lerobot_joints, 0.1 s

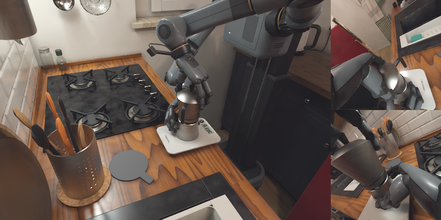R joints 35 11 -50 79 -152 21 -99, 520 255 45, -3 91 -40, 100 3 1, 71, tips 17 3 124, 27 88 125, 6 91 124, -14 43 56. L joints 110 63 -112 108 106 -101 172, 520 265 163, -1 0 -100, 43 -90 0, 79, tips 16 0 124, 28 -97 125, 6 -94 125, -14 -42 57. Torso joints 715. Camera 827 773 536, -32 -75 -58, -92 39 2
{"right_j1.pos": 34.6, "right_j2.pos": 10.9, "right_j3.pos": -49.7, "right_j4.pos": 79.5, "right_j5.pos": -152.4, "right_j6.pos": 21.1, "right_j7.pos": -99.2, "right_grip.pos": 73, "right_thumb_x.pos": 16.9, "right_thumb_y.pos": 2.9, "right_thumb_z.pos": 123.8, "right_index_x.pos": 27.4, "right_index_y.pos": 88.4, "right_index_z.pos": 124.6, "right_middle_x.pos": 5.6, "right_middle_y.pos": 91.4, "right_middle_z.pos": 124.4, "right_ring_x.pos": -13.6, "right_ring_y.pos": 42.7, "right_ring_z.pos": 56.1, "left_j1.pos": 109.7, "left_j2.pos": 62.5, "left_j3.pos": -112.2, "left_j4.pos": 108.3, "left_j5.pos": 106.0, "left_j6.pos": -100.6, "left_j7.pos": 172.2, "left_grip.pos": 82, "left_thumb_x.pos": 16.2, "left_thumb_y.pos": 0.0, "left_thumb_z.pos": 123.8, "left_index_x.pos": 28.2, "left_index_y.pos": -97.1, "left_index_z.pos": 125.2, "left_middle_x.pos": 5.6, "left_middle_y.pos": -93.5, "left_middle_z.pos": 125.1, "left_ring_x.pos": -13.5, "left_ring_y.pos": -42.4, "left_ring_z.pos": 57.1, "t1.pos": 714.7}

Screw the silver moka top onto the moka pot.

{"right_j1.pos": 34.6, "right_j2.pos": 10.9, "right_j3.pos": -49.7, "right_j4.pos": 79.5, "right_j5.pos": -152.4, "right_j6.pos": 21.1, "right_j7.pos": -99.2, "right_grip.pos": 58, "right_thumb_x.pos": 19.0, "right_thumb_y.pos": 36.6, "right_thumb_z.pos": 120.4, "right_index_x.pos": 26.4, "right_index_y.pos": 72.4, "right_index_z.pos": 124.0, "right_middle_x.pos": 5.6, "right_middle_y.pos": 74.3, "right_middle_z.pos": 122.4, "right_ring_x.pos": -13.5, "right_ring_y.pos": 42.8, "right_ring_z.pos": 56.0, "left_j1.pos": 109.7, "left_j2.pos": 62.5, "left_j3.pos": -112.2, "left_j4.pos": 108.2, "left_j5.pos": 105.9, "left_j6.pos": -100.6, "left_j7.pos": 172.1, "left_grip.pos": 66, "left_thumb_x.pos": 18.2, "left_thumb_y.pos": -30.8, "left_thumb_z.pos": 122.9, "left_index_x.pos": 27.2, "left_index_y.pos": -82.1, "left_index_z.pos": 127.2, "left_middle_x.pos": 5.6, "left_middle_y.pos": -77.1, "left_middle_z.pos": 123.6, "left_ring_x.pos": -13.4, "left_ring_y.pos": -42.6, "left_ring_z.pos": 57.8, "t1.pos": 714.7}
